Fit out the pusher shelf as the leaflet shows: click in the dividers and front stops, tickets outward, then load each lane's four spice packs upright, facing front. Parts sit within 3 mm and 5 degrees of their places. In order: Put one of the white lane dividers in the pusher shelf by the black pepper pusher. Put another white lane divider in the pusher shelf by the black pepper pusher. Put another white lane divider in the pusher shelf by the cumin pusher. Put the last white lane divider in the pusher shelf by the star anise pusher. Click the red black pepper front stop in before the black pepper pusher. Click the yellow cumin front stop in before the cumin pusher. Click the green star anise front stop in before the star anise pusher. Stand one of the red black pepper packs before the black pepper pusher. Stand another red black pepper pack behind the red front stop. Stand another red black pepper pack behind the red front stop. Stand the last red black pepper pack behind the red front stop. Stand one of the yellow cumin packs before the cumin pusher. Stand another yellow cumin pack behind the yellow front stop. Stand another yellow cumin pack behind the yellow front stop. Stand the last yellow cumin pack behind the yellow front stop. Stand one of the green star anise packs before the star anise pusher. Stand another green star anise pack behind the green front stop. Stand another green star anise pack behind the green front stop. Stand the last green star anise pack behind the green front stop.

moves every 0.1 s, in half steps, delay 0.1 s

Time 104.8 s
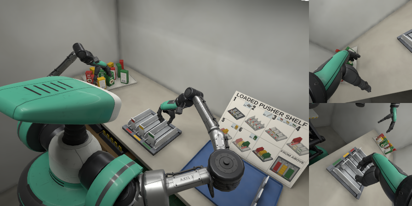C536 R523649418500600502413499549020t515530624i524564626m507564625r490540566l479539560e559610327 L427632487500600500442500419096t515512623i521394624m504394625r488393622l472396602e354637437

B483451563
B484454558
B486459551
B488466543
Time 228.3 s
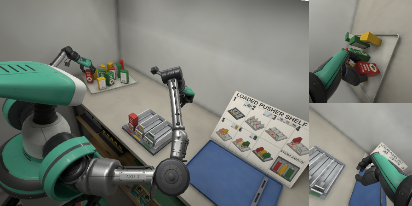C536 R535619413500600500570500572015t516532624i523561626m507562625r490540566l479539560e520613321 L382663565499594535400500496039t515480624i523426625m505426625r490459558l479460553e339643473

L502424499
L502428499r499499499l500499499
L500436500
L500446500
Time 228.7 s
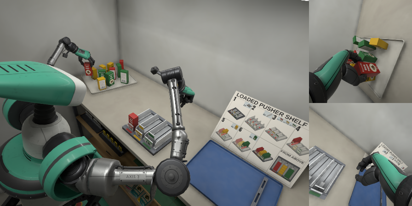C536 R535619413500600500570500572015t516532624i523561626m507562625r490540566l479539560e520613321 L382647564499594535400501496039t515480624i523426625m505426625r490458556l478458551e344637476

L500456500
L500470500
L500482500
L500490500
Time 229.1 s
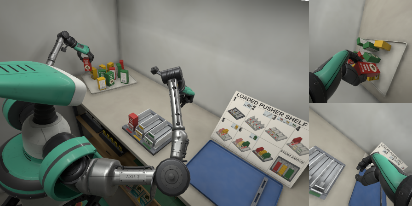C536 R535619413500600500570500572015t516532624i523561626m507562625r490540566l479539560e520613321 L382639564499594535400500496039t515480624i523426625m505426625r490458556l478458551e347632478

hold
hold
hold
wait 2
L522498483500504500500
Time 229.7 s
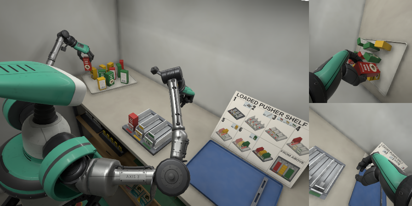C536 R535619413500600500570500572015t516532624i523561626m507562625r490540566l479539560e520613321 L382638565499594535400500496039t515480624i523426625m505426625r490458556l478458551e348632478

L546498465500508500500
L566498451500510500500
L576496441500512500500
L580496433500514500500e491518494
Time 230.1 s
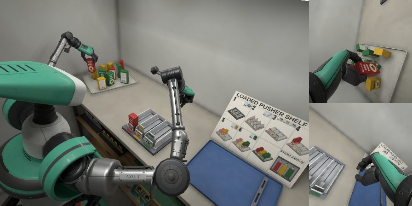C536 R535619413500600500570500572015t516532624i523561626m507562625r490540566l479539560e520613321 L393638557501593536400500502039t515480624i523426625m505426625r490458556l478458551e347635478

L580498430499514498500
L576498428499516498500
L575498427499516498500
L574496425497514500500
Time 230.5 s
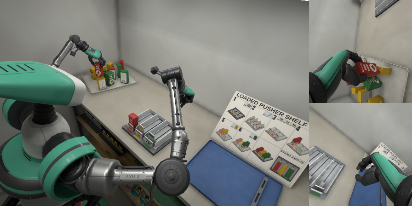C536 R535619413500600500570500572015t516532624i523561626m507562625r490540566l479539560e520612321 L410638542504593536401500513039t515480624i523426625m505426625r490458556l478458551e346640477

L573496423497514500500
L569496421500516500500
L566498418500516500500
L563498418499514498500
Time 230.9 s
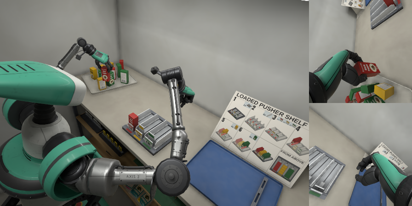C536 R535619413500600500570500572015t516532624i523561626m507562625r490540566l479539560e520612321 L426637525508593535403499524039t515480624i523426625m505426625r490458556l478458551e349643477

L562496416499514498500
L558496414500516500500
L557496413500516500500
L556498411499516498500
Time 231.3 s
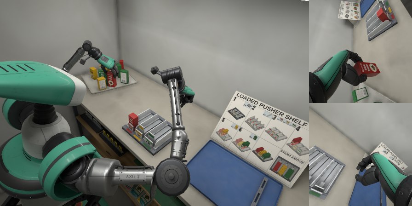C536 R535619413500600500570500572015t516532624i523561626m507562625r490540566l479539560e520612321 L440637507511593534406499534039t515480624i523426625m505426625r490458556l478458551e355646478

L552498409499516498500
L549496408500516500500
L546496408500514500500
L544498405500516500500
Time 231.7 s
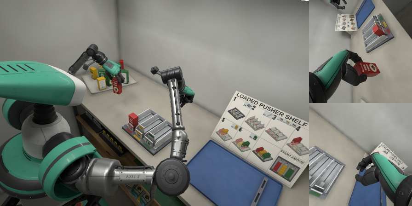C536 R535619413500600500570500572015t516532624i523561626m507562625r490540566l479539560e520612321 L451636487515593533411499545039t515480624i523426625m505426625r490458556l478458551e363648478

L541496404499516498500t503459484m500520493r500499500
L540496403497516500500
L537496402498516501500
L534498402500516500500
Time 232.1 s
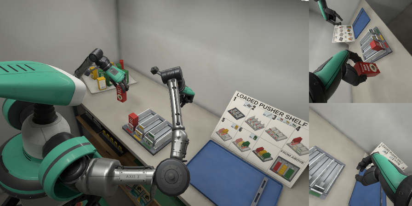C536 R535619413500600500570500572015t516532624i523561626m507562625r490540566l479539560e520612321 L461636466519593530417499555039t515480624i523427625m506426625r490457556l478458551e374648478

L531496402499516498500
L527496402499518498500
L524500405500516500500
L519508416500514500500
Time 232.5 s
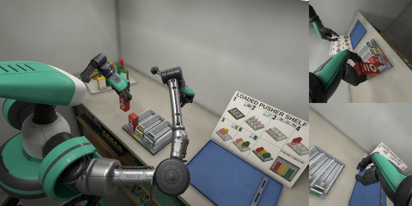C536 R535619413500600500570500572015t516532624i523561626m507562625r490540566l479539560e520612321 L468636445522593528424498565039t514480624i523427625m506426625r490457556l478458551e386648477

L514516432499512498500
L508534454499510498500
L504548472
L501548484
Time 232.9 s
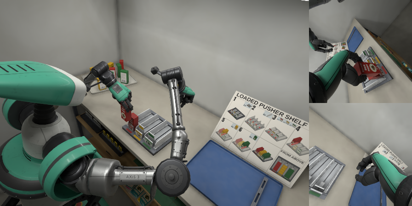C536 R535619413500600500570500572015t516532624i523561626m507562625r490540566l479539560e520612321 L471641432525593527429498571039t514480624i523427625m506426625r490457556l478458551e393650474

L500540490500502500500
L499528496
L499516498
L500508500
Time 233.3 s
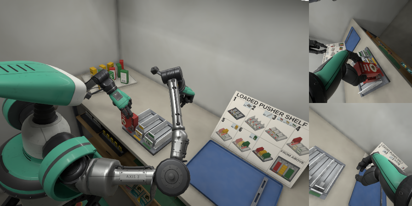C536 R535619413500600500570500572015t516532624i523561626m507562625r490540566l479539560e520612321 L471649430525593526430498571039t514480624i523427625m506426625r490457556l478458551e390655473

L500504500
hold
hold
hold
L507502510499496498500
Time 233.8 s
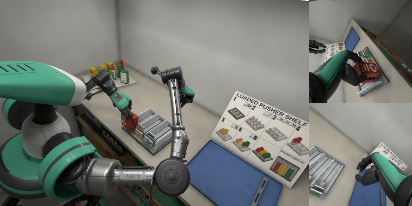C536 R535619413500600500570500572015t516532624i523561626m507562625r490540566l479539560e520612321 L471650430525593526430498571039t514480624i523427625m506426625r490457556l478458551e390655473

L514506522499492498500
L520508527502494496500
L526508528506498495500
L528506527508500494500
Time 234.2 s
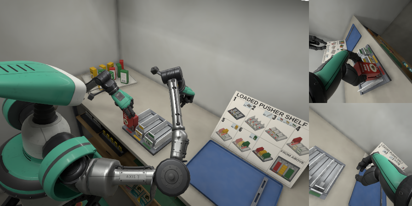C536 R535619413500600500570500572015t516532624i523561626m507562625r490540566l479539560e520612321 L474651434525593527427499569039t514480624i523427625m506426625r490457556l478458551e389656473

L529506528508500491500
L527506530508500491500
L526506528507500492500
L518514517505500494500
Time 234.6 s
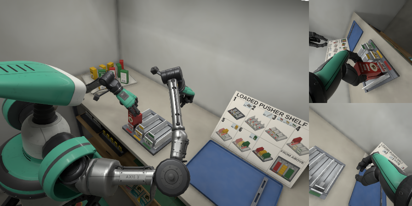C536 R535619413500600500570500572015t516532624i523561626m507562625r490540566l479539560e520612321 L480652440530590533427499569039t515480624i523426625m506426625r490457556l478458551e389656473

L506524505
L500530500
L497534500
L496534498
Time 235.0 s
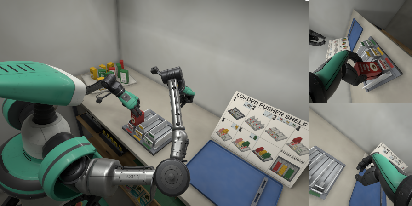C536 R535619413500600500570500572015t516532624i523561626m507562625r490540566l479539560e520612321 L482657442532588534427499569039t515480624i523426625m506426625r490457556l478458551e387658472

L498532497500500500500
L499528498498500501500
L499522498497500502500
L498516497497500502500
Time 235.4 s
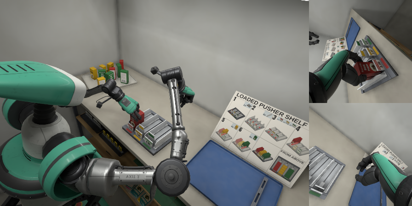C536 R535619413500600500570500572015t516532624i523561626m507562625r490540566l479539560e520612321 L482664442531589534427499569039t514480624i523426625m506426625r490457556l478458551e384662471

L495510496496500505500
L494506495496500505500
L495508494496500505500t506459484m500522492
hold
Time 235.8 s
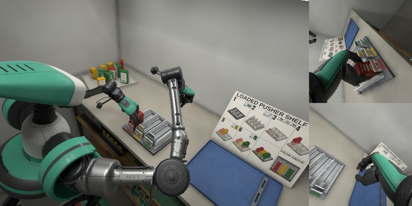C536 R535619413500600500570500572015t516532624i523561626m507562625r490540566l479539560e520612321 L481666441529590531427499569038t514480624i523426625m506426625r490457556l478458551e384662471

hold
hold
L500504500t503478495i499511498m499511497
L498500501498502501500t499500500i499500500m500501500
Lt500501500i500499500m500499500
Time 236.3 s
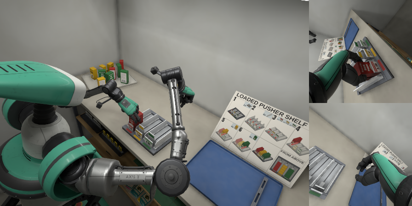C536 R535619413500600500570500572015t516532624i523561626m507562625r490540566l479539560e520612321 L480665440528591530427499569039t514480624i523426625m506426625r490457556l478458551e384662471

L500500500t500501500i500498500m500498500
L500494500t500501500i500498500m500498500
L500484500t500501500i500498500m500498500
L500474500t500506500i500494500m500495500r500502503l500501503
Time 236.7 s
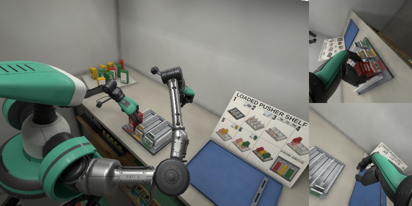C536 R535619413500600500570500572015t516532624i523561626m507562625r490540566l479539560e520612321 L480665440528591530428499569045t514483625i523423625m506423626r490457556l478458551e384662471

L500468500t500504500i500495500r500503504
L500462500t501502500i501498500m500498500r500502506l501502506
L500458500i501502500m500501500r500500504l500501503
L500458500r500500503l500500503
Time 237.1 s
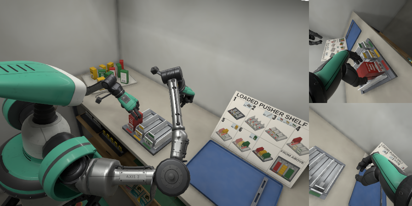C536 R535619413500600500570500572015t516532624i523561626m507562625r490540566l479539560e520612321 L480657441528591530428500569053t515487625i524419625m506419626r490460561l478460555e387659472

L500460500t500499500r500500502l500500502
L500466500r500500502
L499476498r500500502
L500486500r500500502l501500501
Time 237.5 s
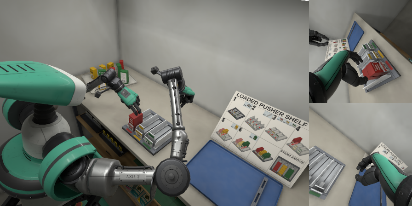C536 R535619413500600500570500572015t516532624i523561626m507562625r490540566l479539560e520612321 L480650440528591530428500569051t515486624i524421626m506420626r490460564l478460558e390655473

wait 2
Ll500501501
hold
B502502505
B505505513
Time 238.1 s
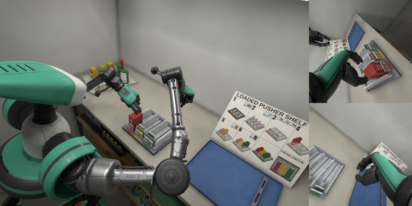C536 R535619413500600500570500572015t516532624i523561626m507562625r490540566l479539560e520612321 L480649441528591530428500569051t515486625i524421626m506420626r490460566l478461559e391654473

B508508522
B511511531
B514514540
B517517548
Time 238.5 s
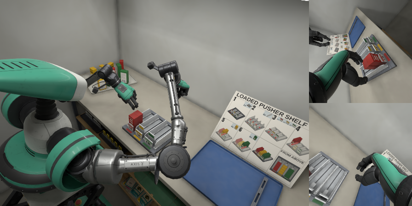C536 R530619429500600500564500577015t516532624i523561626m507562625r490540566l479539560e522612333 L473649452525591532423499563051t515486625i524421626m506420626r490460566l478461559e384654477

B520520555
B522522562
B523524568
B525527573
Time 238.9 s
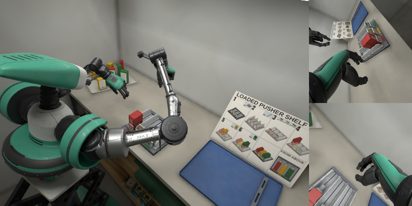C536 R515620464499600500550500587015t516532624i523561626m507562625r490540566l479539560e524612366 L455649477519591536413499549051t515486625i524421626m506420626r490460566l478461559e364654485

B527529576
B528529579
B528530581
B528530582
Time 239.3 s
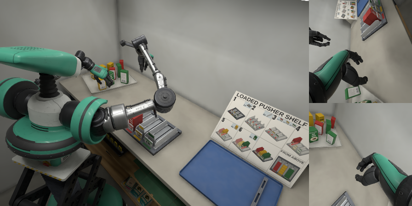C536 R486620506500600500528500596015t516532624i523561626m507562625r490540566l479539560e517612411 L425649504511591539404500527051t515486625i524421626m506420626r490460566l478461559e335654491

L498498497 B528530582
B527529580
B526528577
B525527573
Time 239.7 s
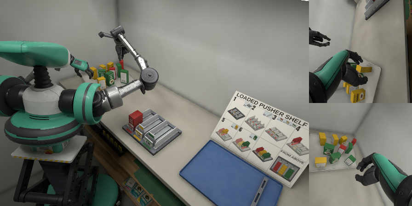C536 R446620540500600500504500600015t516532624i523561626m507562625r490540566l479539560e499612456 L387649524501591540400500503051t515486625i524421626m506420626r490460566l478461559e303654489

B524525569
B522523563
B520520557
B518518549
